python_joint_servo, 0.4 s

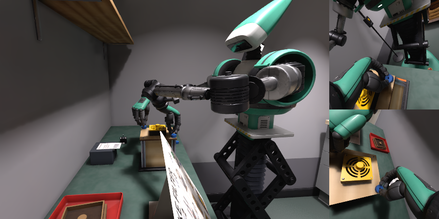R joints 59 42 -55 96 74 -70 -11, 519 -110 189, -2 -3 -100, 58 81 -4, 8, tips 15 35 125, 24 59 126, 6 58 125, -10 40 66, -21 39 59. L joints 84 33 -89 92 121 -80 -82, 379 24 185, 0 -1 -100, 74 67 -1, 7, tips 13 -35 124, 24 -59 125, 6 -56 124, -10 -40 66, -21 -39 60. Torso joints 367. Base. Camera 479 788 450, -8 -98 -21, -100 8 0
right.servo_j([1.035, 0.730, -0.955, 1.670, 1.287, -1.214, -0.197])
right.gripper.move(0.008)
right.move_thumb(0.015, 0.035, 0.125)
right.move_index(0.024, 0.059, 0.126)
right.move_middle(0.006, 0.058, 0.125)
right.move_ring(-0.010, 0.040, 0.066)
right.move_little(-0.021, 0.039, 0.059)
left.servo_j([1.467, 0.571, -1.554, 1.614, 2.106, -1.402, -1.433])
left.gripper.move(0.007)
left.move_thumb(0.013, -0.035, 0.124)
left.move_index(0.024, -0.059, 0.125)
left.move_middle(0.006, -0.056, 0.124)
left.move_ring(-0.010, -0.040, 0.066)
left.move_little(-0.021, -0.039, 0.060)
torso.move(0.367)
base.move(0.000, 0.000, 0.000)

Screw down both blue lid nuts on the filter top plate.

right.servo_j([1.192, 0.480, -0.978, 1.145, 1.693, -1.611, -1.277])
right.move_thumb(0.015, 0.036, 0.124)
right.move_little(-0.021, 0.039, 0.060)
left.servo_j([1.523, 0.276, -1.643, 1.373, 2.045, -1.857, -2.161])
left.gripper.move(0.010)
left.move_thumb(0.014, -0.035, 0.124)
left.move_index(0.024, -0.057, 0.125)
left.move_middle(0.006, -0.063, 0.127)
left.move_ring(-0.010, -0.040, 0.065)
torso.move(0.365)
